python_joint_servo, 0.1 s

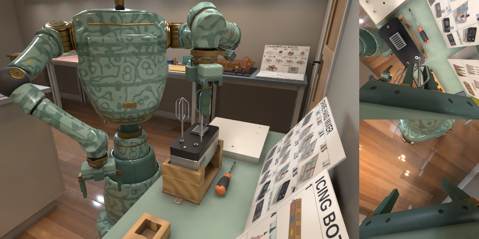R joints 77 24 -125 91 -130 57 -113, 387 -140 717, 0 0 -100, 0 100 0, 110. L joints 95 23 -79 67 128 -124 -1, 583 158 1076, 0 0 -100, 100 4 0, 22. Torso joints 357. Base. Camera 1118 -67 1283, -88 27 -38, 29 96 0
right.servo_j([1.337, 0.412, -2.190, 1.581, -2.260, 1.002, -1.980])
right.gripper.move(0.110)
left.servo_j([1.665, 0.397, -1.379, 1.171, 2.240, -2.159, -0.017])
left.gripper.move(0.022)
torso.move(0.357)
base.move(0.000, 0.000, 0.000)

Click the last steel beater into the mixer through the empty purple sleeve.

left.servo_j([1.659, 0.394, -1.385, 1.210, 2.234, -2.142, 0.014])
left.gripper.move(0.011)
